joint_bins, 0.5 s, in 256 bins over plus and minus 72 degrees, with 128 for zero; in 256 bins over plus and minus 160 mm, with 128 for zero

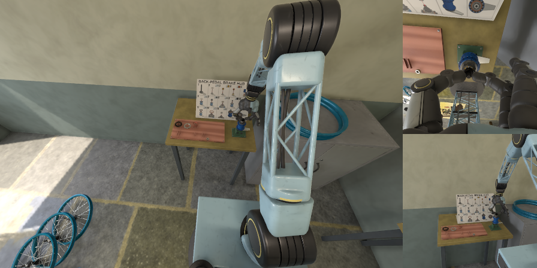R joints -9 36 -14 105 14 40 77, 713 -14 139, 1 1 -100, 1 -100 -1, 11, tips 0 -20 158, 30 95 176, 0 14 160, -30 95 176. Torso joints 553. Camera 14 210 867, 61 5 -79, 8 -100 0

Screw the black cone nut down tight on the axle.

111 132 105 128 149 132 205 0 128 128 128 128 128 128 128 129 128 128 128 128 128
